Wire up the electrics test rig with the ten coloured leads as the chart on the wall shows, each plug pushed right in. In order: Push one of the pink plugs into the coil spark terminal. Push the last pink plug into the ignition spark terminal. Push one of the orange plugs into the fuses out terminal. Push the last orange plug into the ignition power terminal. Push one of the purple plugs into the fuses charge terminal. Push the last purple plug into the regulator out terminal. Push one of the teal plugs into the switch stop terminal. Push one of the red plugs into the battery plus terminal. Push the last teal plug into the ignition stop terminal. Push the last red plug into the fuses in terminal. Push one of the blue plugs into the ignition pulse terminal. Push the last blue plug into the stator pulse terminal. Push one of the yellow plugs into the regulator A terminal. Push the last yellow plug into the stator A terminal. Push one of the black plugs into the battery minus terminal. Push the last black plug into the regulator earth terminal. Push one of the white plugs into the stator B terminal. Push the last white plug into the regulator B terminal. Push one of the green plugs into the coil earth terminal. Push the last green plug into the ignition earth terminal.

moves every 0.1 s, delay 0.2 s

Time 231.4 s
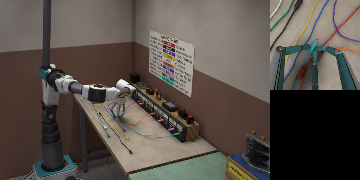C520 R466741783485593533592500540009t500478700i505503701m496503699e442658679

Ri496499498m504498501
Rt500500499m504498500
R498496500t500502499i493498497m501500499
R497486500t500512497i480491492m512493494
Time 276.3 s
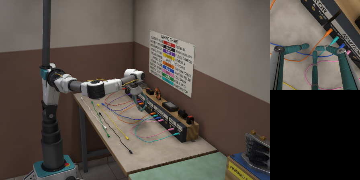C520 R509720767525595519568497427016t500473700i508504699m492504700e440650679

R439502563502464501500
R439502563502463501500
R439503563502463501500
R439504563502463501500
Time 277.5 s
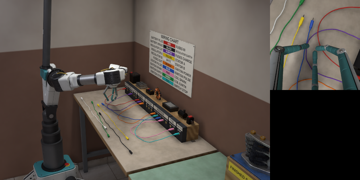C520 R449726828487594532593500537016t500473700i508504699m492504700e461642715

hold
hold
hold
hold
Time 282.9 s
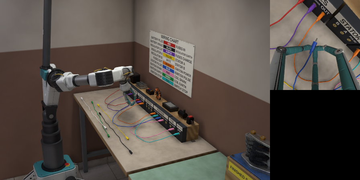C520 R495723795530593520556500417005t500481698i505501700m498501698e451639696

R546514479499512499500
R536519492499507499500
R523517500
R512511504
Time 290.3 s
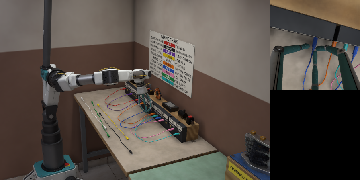C520 R521731784524597499511496401016t500474699i507505699m493504699e459640710

R484475495500493498500
R470466494501482496500
R458466497502470494500
R445476510502461495500
R436487523502456496500e484506470
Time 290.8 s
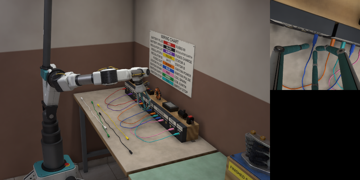C520 R517725783526597501517496402016t500474699i508505699m493504699e456638705

R429496535502455498500e491506483
R427501540502455499500e496505492
R425502543502455500500e500504497
R426503543502455500500e504503505
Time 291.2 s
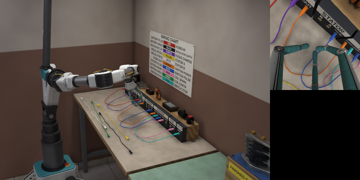C520 R499720789527595515559496419016t500474699i508505699m493504699e450639694

R425504544502455501500e508503511
R426504545502455501500e512503518
R425506545502455502500e515502524
R426508546502455502500e519504533
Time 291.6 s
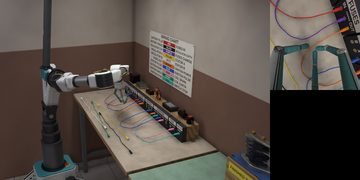C520 R475721803517594528590497457016t500474699i508505699m493504699e451640696

R427511546502456502500e520503542
R429513545502458502500
R438514538502464502500
R451511530502472502500
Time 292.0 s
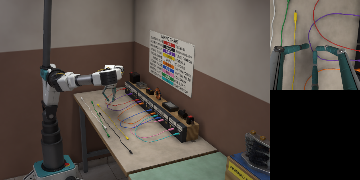C520 R450723819499594534600499506016t500474699i508505699m493504699e457639707

R469506518502482501500
R483502509
hold
hold
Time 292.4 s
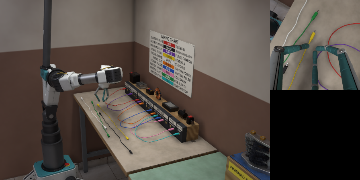C520 R432727829486593533592500540016t500474699i508505699m493504699e463641721

hold
R495509506
R491519512499500500500e505503518
R487529517
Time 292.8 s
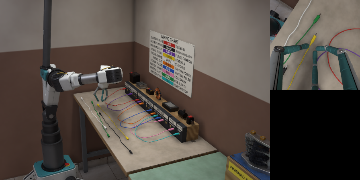C520 R431728830485593533591500542016t500474699i508505699m493504699e463642722

R487533519
R490531514
R494525507
R497515502
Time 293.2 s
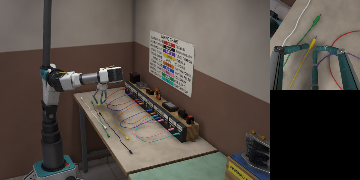C520 R428735834484593532590500543016t500474699i508505699m493504699e465643730

R498507501
Rm497501501
Rm494502503
Rt500499501m493501503
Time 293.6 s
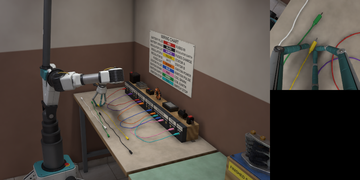C520 R427741836485593532591500542014t500474699i508505699m495504698e466646733

Rt500498502
Rt500504500i496497500m501499501
Rt500505500
Rt500506500i496497500m502498501
Rt500505500i496498500m502498501
Rt500505500
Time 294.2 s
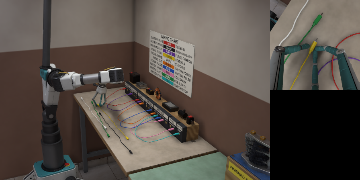C520 R427741836484593532590501543011t500476700i506503700m496503699e466646734

Rt500506500
Rt500510497i485493493m510494495
Rt500519493i474486486m522487488
R499496500t500526489i465481479m531482481
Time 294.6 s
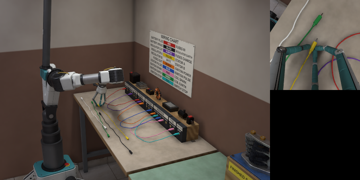C520 R427741836484593532590501543008t500479700i506502701m497502699e466646733

R500484500
R503471502500505499500t500524491
R510463504500514500500t500516496i474486487m521487489e494478491
R517465506500524500500t500515495i475487487
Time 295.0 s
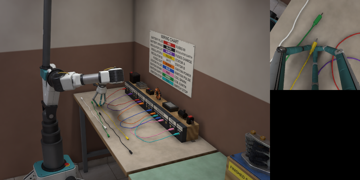C520 R427741836484593532591501542004t500482698i505501700m498502698e466646733

R523473508500532500500
R527481510500537500500t500516495
R528485511500539500500e494477509
R529486512500540499500
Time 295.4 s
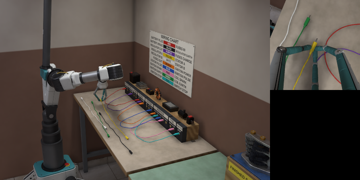C520 R432730838491593535597501523005t500482698i505501700m498502698e464638731

R530487513500540499500
R532488515500540499500
R535490516500540500500
R540492519500540500500e496486529
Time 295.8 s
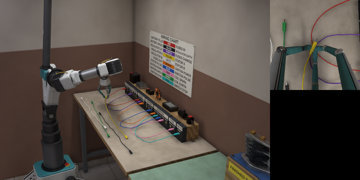C520 R443726841507593535598500479005t500482698i505501700m498502698e463630736

R545494522500541500500e496488534
R552496525500541499500e496492540
R557498528500541499500e497498542
R558503528500537499500e498505543
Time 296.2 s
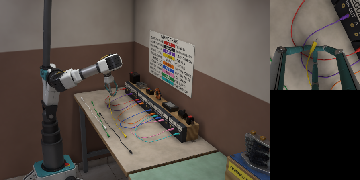C520 R457723846521594528579501439005t500482698i505501700m498502698e461625745

R556509527500532499500e499511541
R548515523500523499500
R537519518501514499500t500517494i473486486m523486488
R524518512t500520493i470484484m526485486
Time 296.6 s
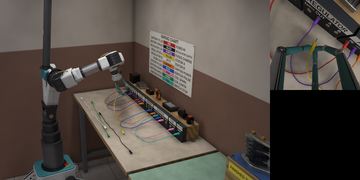C520 R476724854531594516547500412005t500482698i505501700m498502698e460625759

R513512506t500516495i475487487m521487489
hold
hold
hold
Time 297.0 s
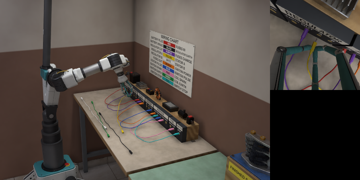C520 R486730859533594513536500407004t500482698i505501700m498502698e461631766

hold
R501499502500502499500t500519494i471485485m524485487
R503498504500503499500i470485484m525485486
R507498505499503499500t500520493
R509499506
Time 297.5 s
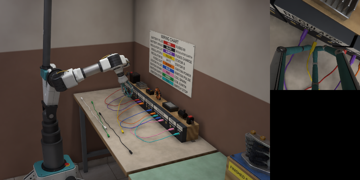C520 R487730859533593513536501407004t500482698i505501700m498502698e461631766

R511499506i470484484
R511500506500501499500
R506501503502501496500t500521493i469483483m527483485
R499503500503501492500t500524491i466481479m531481481
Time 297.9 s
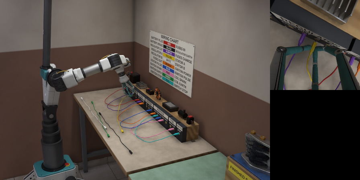C520 R490730861534593511533499406004t500482698i505502700m498502698e461632768

R498502499503500492500t500527490i463479477m535480479
Rt500528489i461478475m537479477
hold
hold
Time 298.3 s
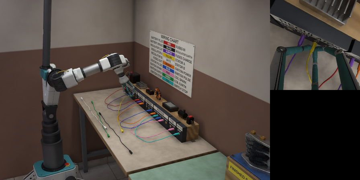C520 R491731861539591513533500405004t500482698i504501700m497502698e460631769

hold
Rt500492500i504503500m495502501
Rt500488500
Rt500488500
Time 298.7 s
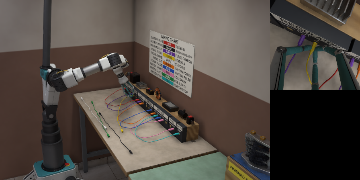C520 R491731861541590514533500406004t500482698i504502700m497502698e460630769

Rt500495501
Rt500502501
R498499500t500504501
Rt500502501
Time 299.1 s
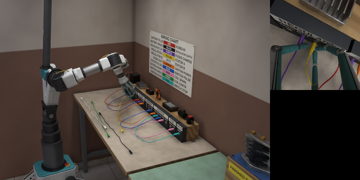C520 R491731861541590514533500405018t500471698i508504700m493504699e460630769

hold
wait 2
R495499501498507505500t500504500i495497499m504498500
R492498501495513511500
R488498502493518516500t500504500i495497500m504498500
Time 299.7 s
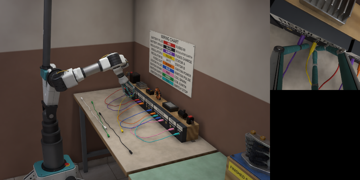C520 R491731861541590514533500405016t500474699i508504700m493504699e460630769

R488498502494518517500t500504500m500500499
R490498501496514512500t500504500i499500499m500500499
Rt500504501
Rt500504500
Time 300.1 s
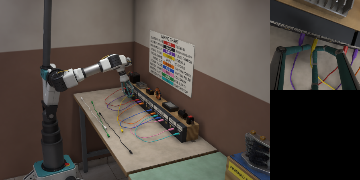C520 R487731860527596502515497401009t500480699i506503701m495503699e460634774

Rt500505500m500501500
Rt500506500i499500500
Rt500501500i498499500m501499500
Rt500507497i490494496m509494497
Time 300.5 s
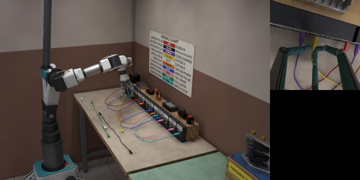C520 R486731860524597499510497401006t500485700i506503700m495504699e460635776

Rt500510496i486492494m512492495
R499497500t500508497i489494495m510494496
R501496500
R504496501m510494496
R507497502t500508498i489494496
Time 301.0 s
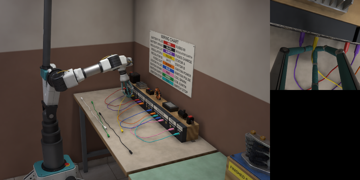C520 R486731860524597499511497401003t500487699i505502699m496503699e460635775

R511498503t500509497i487493494m512493495
R514498503t500511496i485491493m515491493
R516498503t500512496i484490492m518489492
R514499503t500514495i482488491m519488491
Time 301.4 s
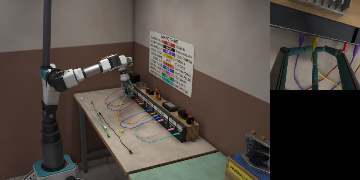C520 R487731860523597499511497401003t500487699i503503699m495503700e460636776

R506499501t500515495i480487490m522487490
R498499500m522487489
R497499499
R497499499500501499500
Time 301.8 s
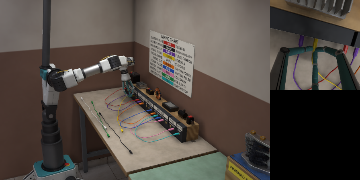C520 R488731861522597499511496401002t500488698i502504699m494504700e460637776

hold
hold
R499498500t500495500i504502500m497501500
Rt500496499
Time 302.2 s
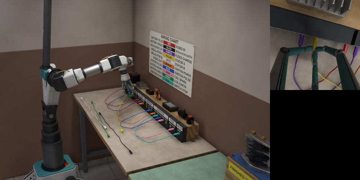C520 R488731861523597499511497401001t500488698i503502699m496503699e460636776

hold
Rt500496498
Rt500495499i501500500
Rt500492501
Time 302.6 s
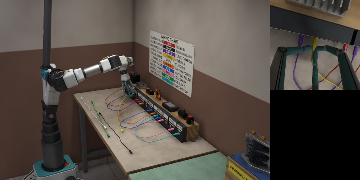C520 R488731861524597499510496401008t500484697i507504699m494504699e460636776

hold
Rt500498501
Rt500501501
hold
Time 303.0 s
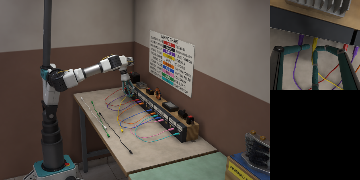C520 R488731861524597499510496401014t500477698i507505699m494505699e460636776

hold
hold
Rt500496501
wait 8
R492487498500501499500e498491499
R485476493500505498500e496480493
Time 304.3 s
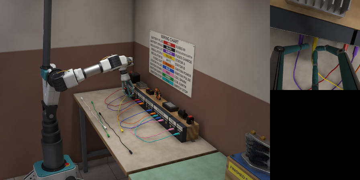C520 R488731861524597499510496401016t500473700i508505699m494505699e460636776

R474466478500514496500e493467486
R469465461500524493500
R473475442500529494500
R481487429500529495500
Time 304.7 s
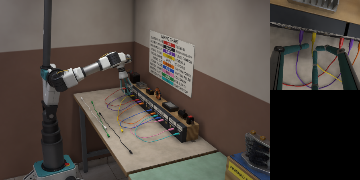C520 R483724857526597497502497400016t500473700i508504699m493504699e458630774

R488497420500528498500
R492501416499527499500
R492502416499526499500e501490439
R492502416499525499500e502501438
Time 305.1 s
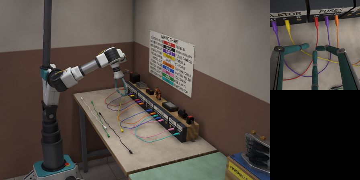C520 R478720834529595489471498404016t500473700i508504699m493504699e458620761

R492502417499525499500e502509433
R492502418499525499500e503522429
R494502418499525499500e499525426
R493502418499525499500e493525426
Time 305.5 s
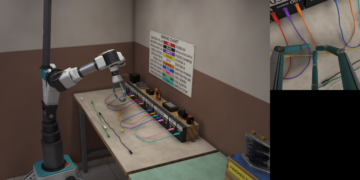C520 R475720806526595481445499416016t500473700i508504699m493504699e458619740

R493504417499525499500e489533425
R494505417498526499500
R494507418498526499500
R495509418498525499500
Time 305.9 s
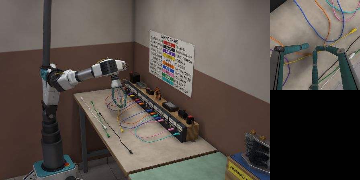C520 R473722779521594475424499435016t500473700i508504699m493504699e456626715

R494510419498525499500
R494511423498524499500
R495511434498520499500
R496508449498516499500
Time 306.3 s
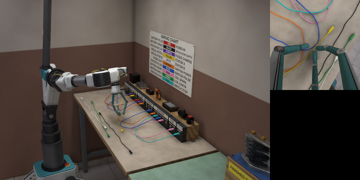C520 R471725752514594469409500459016t500473700i508504699m493504699e448638692

R497505469
hold
hold
hold
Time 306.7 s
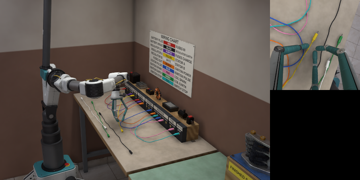C520 R470728736509594466403500474016t500473700i508504699m493504699e438648677

hold
R502507493
R505517485
R508527478e486524483
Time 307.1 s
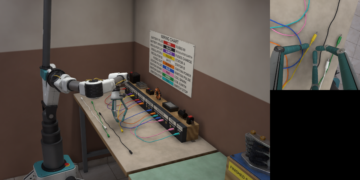C520 R470728735509593465403500475016t500473700i508504699m493504699e438648676

R509532477
R506530484
R503524492
R500514498500500499500
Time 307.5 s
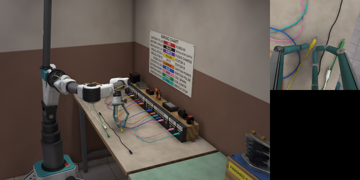C520 R473737728508593465403499475016t500473700i508504699m493504699e435653673

R499507500
Rm498501501
Rm496501502
hold
